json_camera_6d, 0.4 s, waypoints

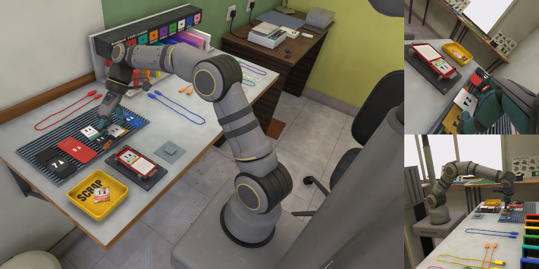R -262 -12 789, -1 78 63, -55 52 -65, 25, tips 13 14 91, 13 64 92, 5 38 53. Base. Camera 586, 11 -73 -67
{"arm": {"position": [-0.262, -0.012, 0.789], "rotation": [0.834, 0.356, -0.421, -0.552, 0.519, -0.653], "gripper": 0.025, "thumb": [0.013, 0.014, 0.091], "index": [0.013, 0.064, 0.092], "middle": [0.005, 0.038, 0.053]}, "base": [0.000, 0.000, 0.000]}

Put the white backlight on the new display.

{"arm": {"position": [-0.213, 0.043, 0.738], "rotation": [0.831, 0.332, -0.446, -0.556, 0.513, -0.654], "gripper": 0.010, "thumb": [0.013, 0.021, 0.089], "index": [0.014, 0.056, 0.089], "middle": [0.005, 0.038, 0.053]}, "base": [0.000, 0.000, 0.000]}
